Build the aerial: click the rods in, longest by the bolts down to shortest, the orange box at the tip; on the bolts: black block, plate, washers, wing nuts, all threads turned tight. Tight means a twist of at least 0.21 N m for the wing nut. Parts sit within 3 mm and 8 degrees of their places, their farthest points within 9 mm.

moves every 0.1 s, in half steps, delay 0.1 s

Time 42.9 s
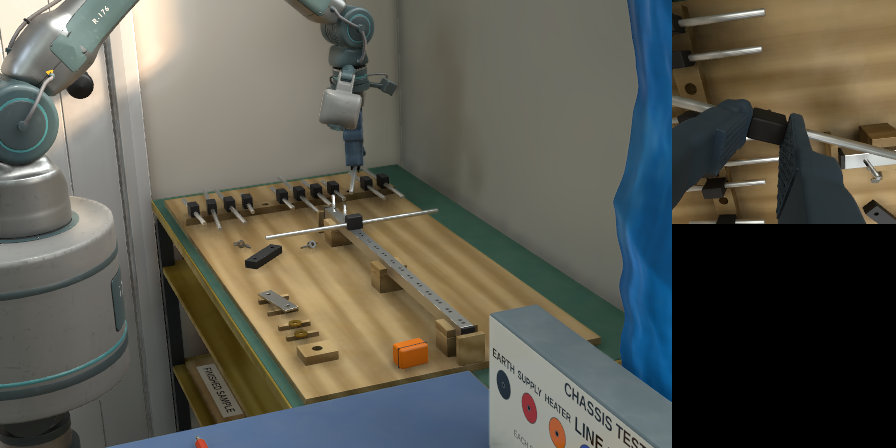C519 R498641754501600500489501401026e430525713

R497494407496548502500
R497494407496548502500
R497494407496550502500
R494494407496550502500
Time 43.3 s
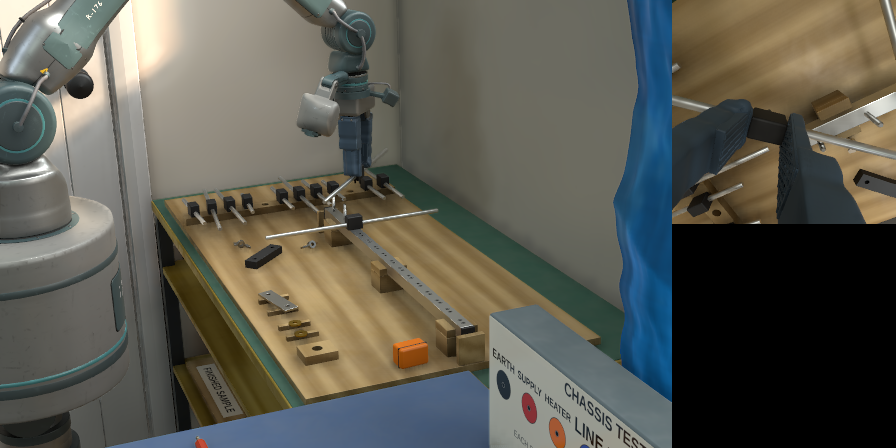C519 R498640738500600498460498408026e430520704

R494494407495548504500
R496494408495548504500
R497494410496550502500
R496496408498550503500
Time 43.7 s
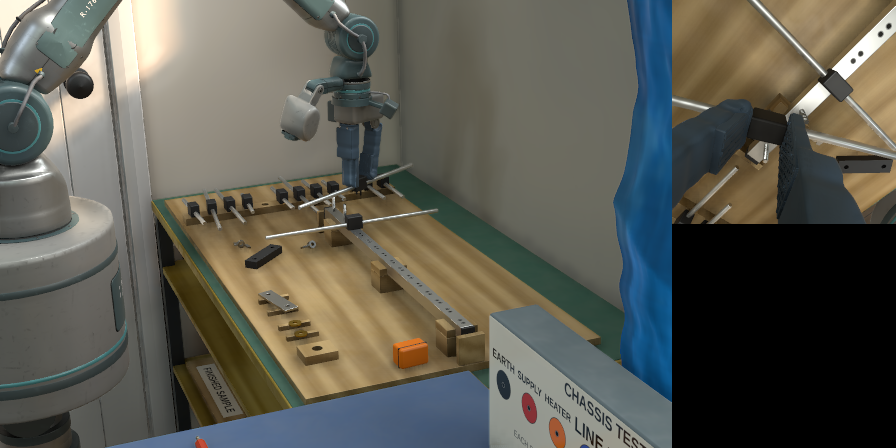C519 R497639718496600496428495430026e429516696

R495496410498548503500
R494502415498546503500
R496510426498540503500
R497524450498526503500
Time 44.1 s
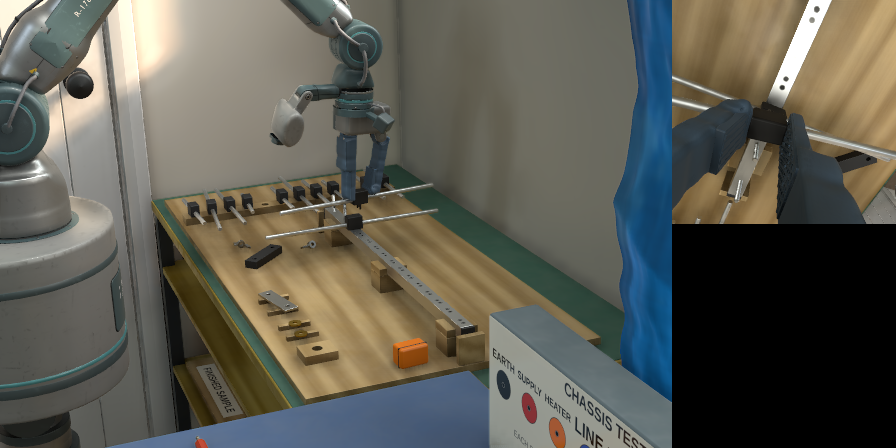C519 R496640700493600497410492458026e430514687

R498534477
R498524496
R497508501
hold
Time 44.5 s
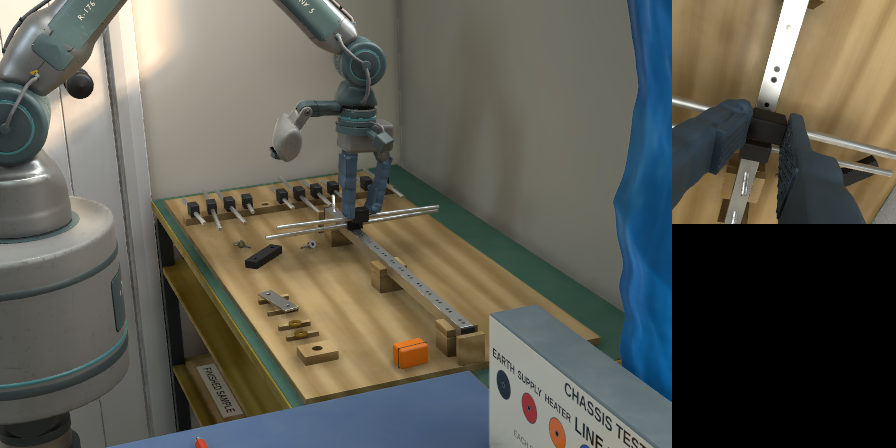C519 R496645696491600497407491465026e433517685

hold
hold
R502510501502502497500
R501520503
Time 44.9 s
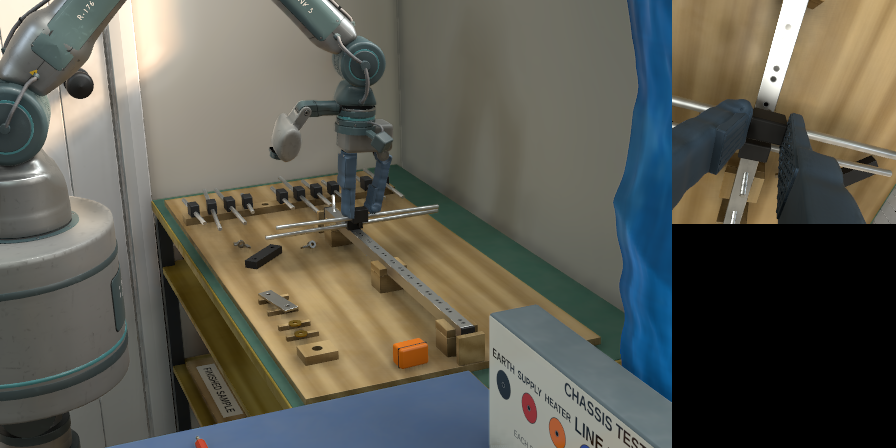C519 R496645696492600497407491465026e433516685

R499524502502500497500
R499520502
R498520499499500497500
R496526499
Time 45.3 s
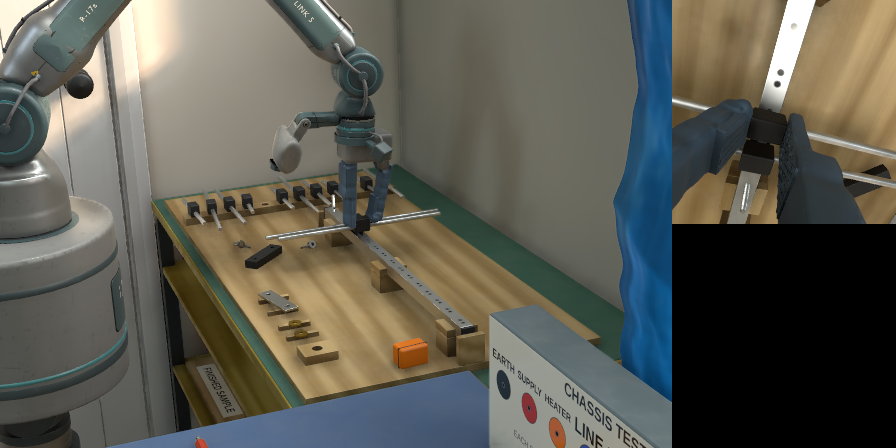C519 R497650696494600498406493466026e435518685

R497528501
R496532499
R496534499
hold
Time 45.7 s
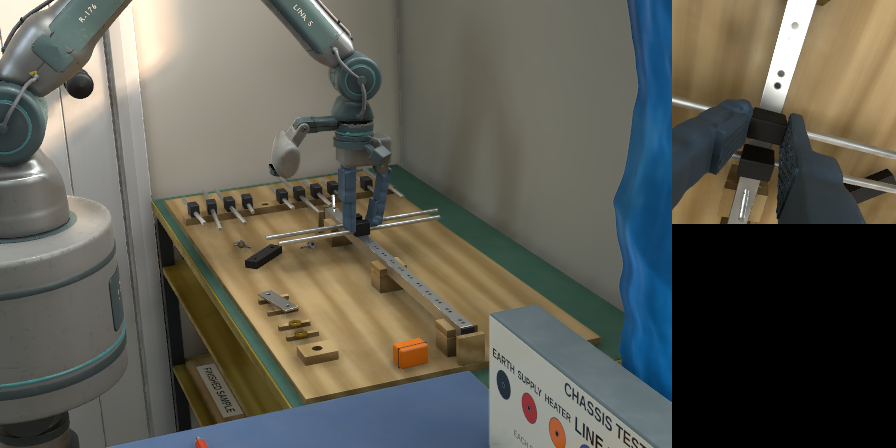C519 R497651696495600497406494466026e436519685

R496524499
R496512499
R497500501
R497492501
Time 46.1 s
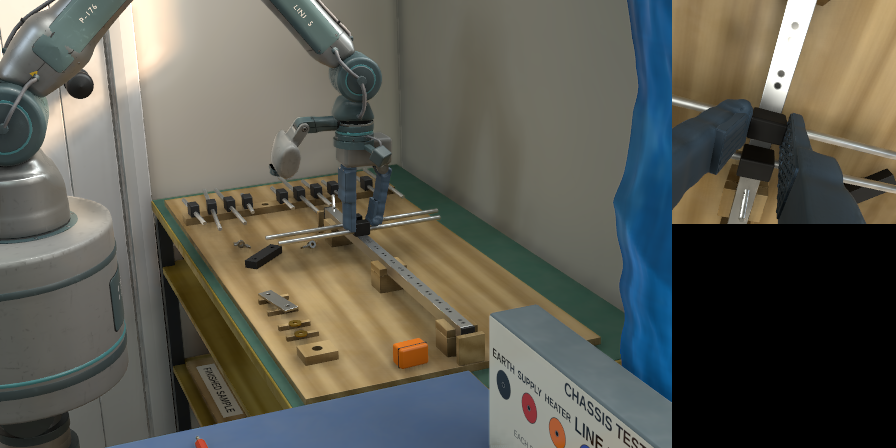C519 R497651696495600497406494466026e436519685

R497490501502500501500
hold
hold
hold
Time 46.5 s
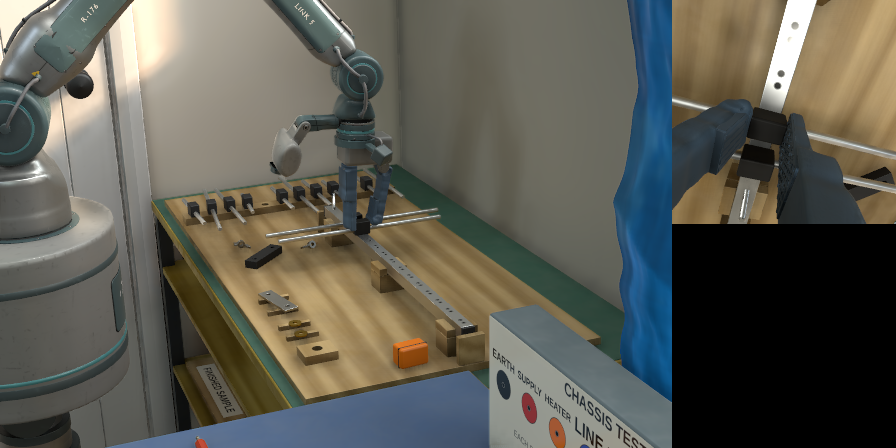C519 R497650696494600498406494466026e435518685

hold
R497498501
R497502501500500500511
hold
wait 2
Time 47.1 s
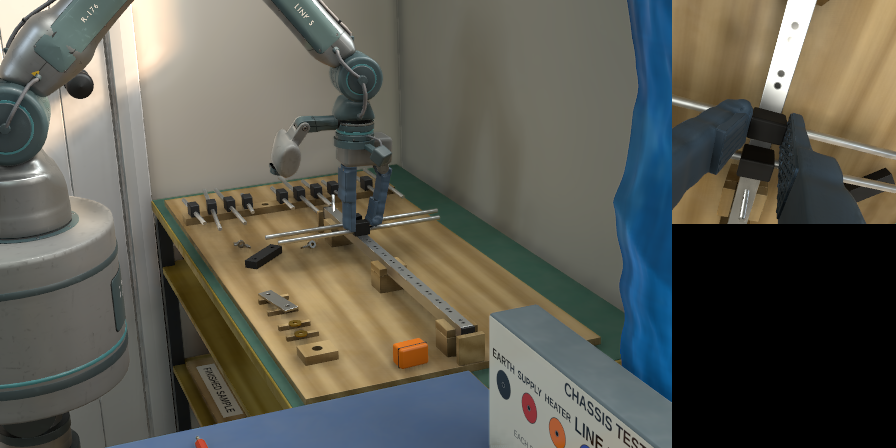C519 R497651696494600497406493466027e435519685

R498496499
R498478499
R497458505501496498500
R488452533501480498500
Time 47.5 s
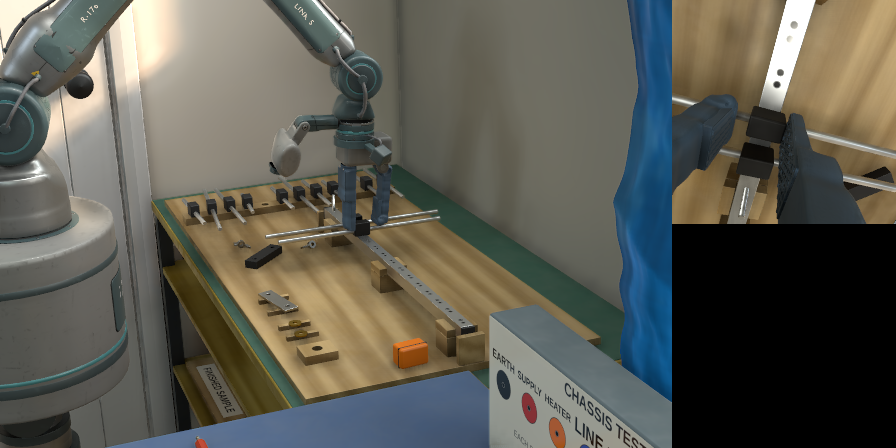C519 R497651696494600497406493466037e435518685

R477462564500462500500
R471480584500450500500
R469490590501448498500
R468498589501446498500
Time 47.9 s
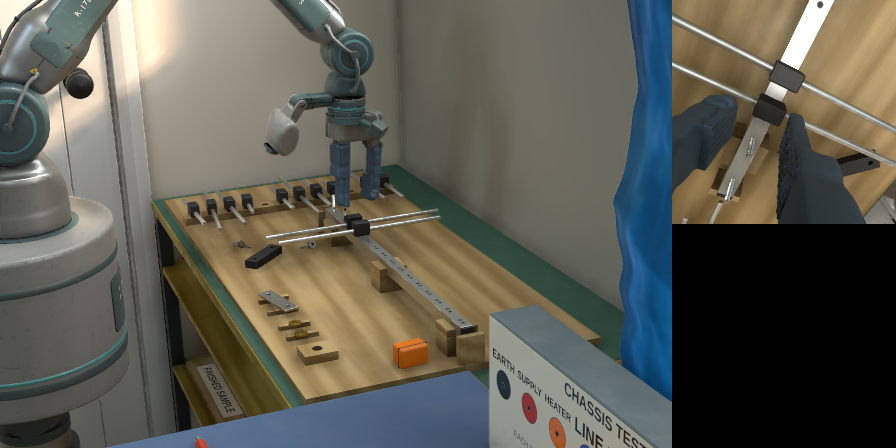C519 R493643706495600496416494446037e429514690

R468498592500446500500
R469498590500446500500
R469498590500446500500
R468498589500446500500
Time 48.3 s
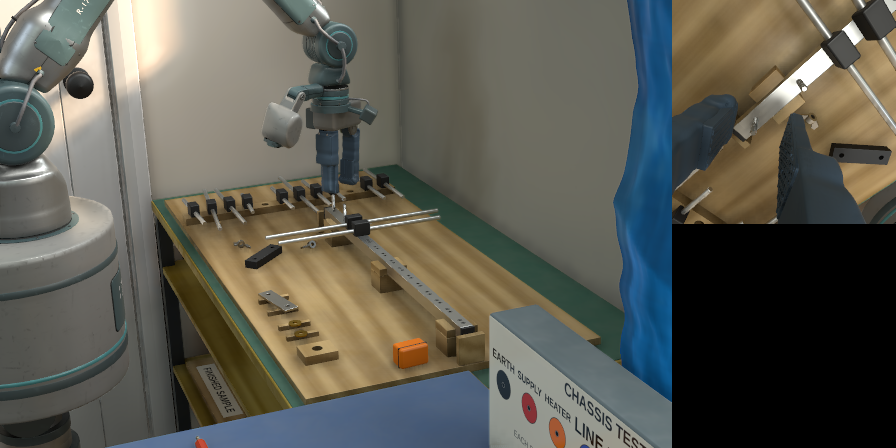C519 R488642722497600495438494422037e425514699

R468498589500446500500
R468498589500446500500
R468498589500446500500
R468496589500446500500
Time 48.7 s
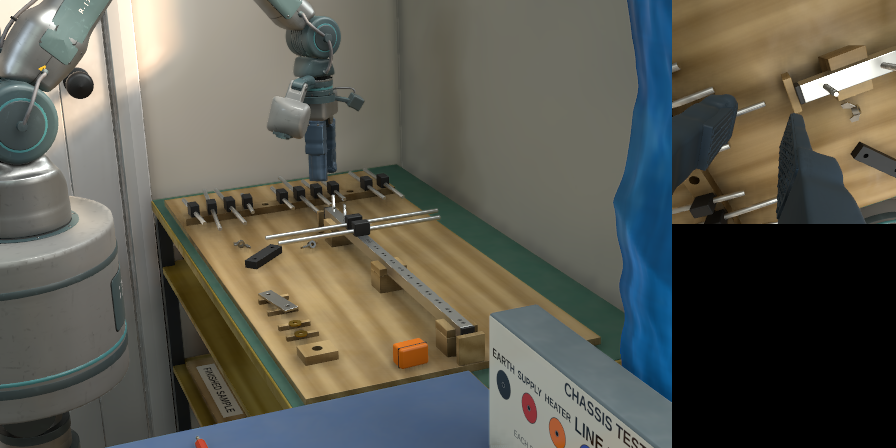C519 R482643740499600493471493404037e422515708

R469498587499446502500
R470500588499446502500
R471506584499448502500
R476524566500460500500
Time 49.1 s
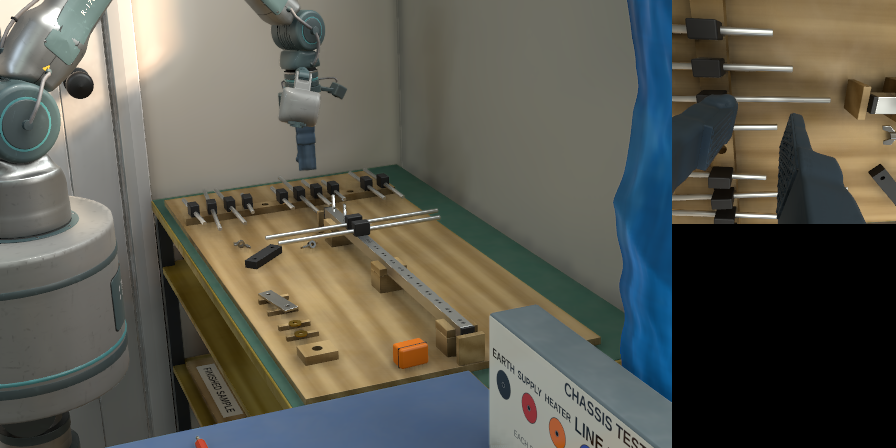C519 R475643761502600492514492401037e419519718

R484546542500474500500
R492556519500488500500
R497548505
R498524499
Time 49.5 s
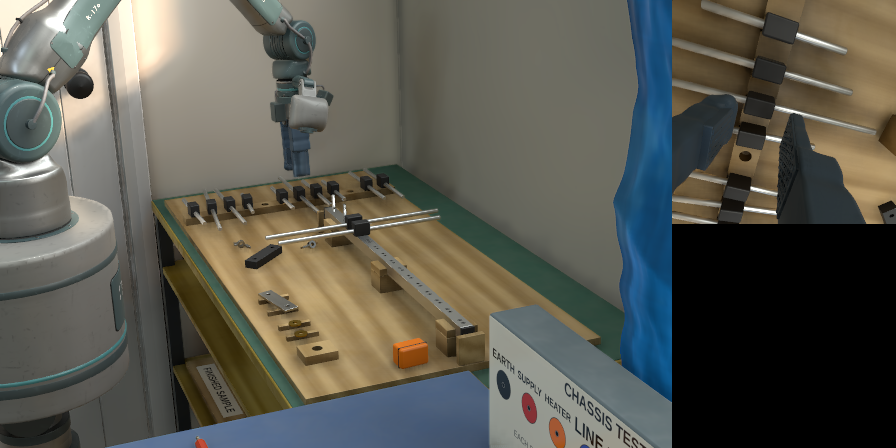C519 R472651771503600491535491407037e419525726

R498506496
hold
hold
hold
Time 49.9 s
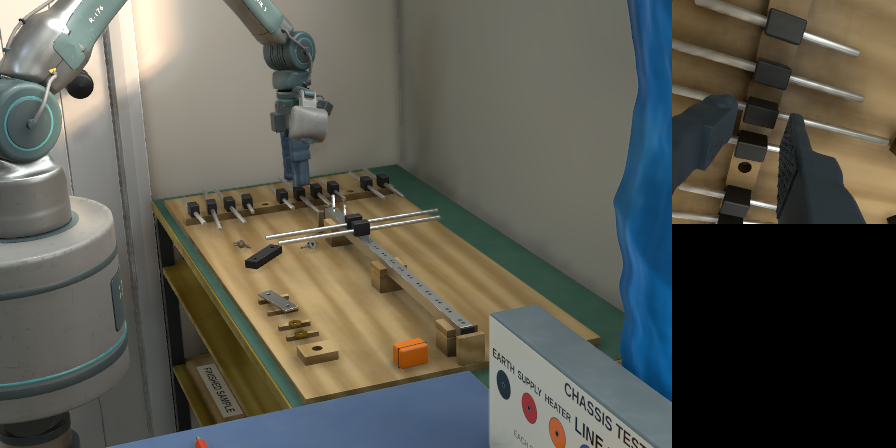C519 R472654771503600492534491407037e420526727

hold
R499498497
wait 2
R498510499
R500522500
R499530502
